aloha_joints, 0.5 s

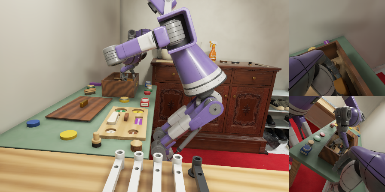R joints 125 94 -92 104 126 -85 -81, 360 -377 932, 0 0 -100, 0 100 0, 26, tips 15 26 124, 24 67 126, 6 67 125, -10 40 66. L joints 100 -1 -97 115 32 -94 122, 352 -180 817, -8 -30 -95, -100 -2 9, 41, tips 14 -3 125, 22 -58 125, 4 -58 125, -10 -40 66. Torso joints 358. Base. Camera 123 1139 1072, 8 -96 -27, -100 -9 4
[1.741, -0.010, -1.698, 2.009, 0.554, -1.649, 2.129, 0.42, 0.014, -0.003, 0.125, 0.022, -0.058, 0.125, 0.004, -0.058, 0.125, -0.010, -0.040, 0.066, 2.176, 1.636, -1.604, 1.822, 2.207, -1.480, -1.410, 0.27, 0.015, 0.026, 0.124, 0.024, 0.067, 0.126, 0.006, 0.067, 0.125, -0.010, 0.040, 0.066, 0.358, 0.000, 0.000, 0.000]

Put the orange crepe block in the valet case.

[1.698, -0.061, -1.709, 1.968, 0.496, -1.727, 2.086, 0.27, 0.014, -0.008, 0.125, 0.021, -0.056, 0.125, 0.004, -0.056, 0.125, -0.010, -0.040, 0.066, 2.175, 1.636, -1.604, 1.822, 2.207, -1.479, -1.410, 0.27, 0.015, 0.026, 0.124, 0.024, 0.067, 0.126, 0.006, 0.067, 0.125, -0.010, 0.040, 0.065, 0.359, 0.000, 0.000, 0.000]
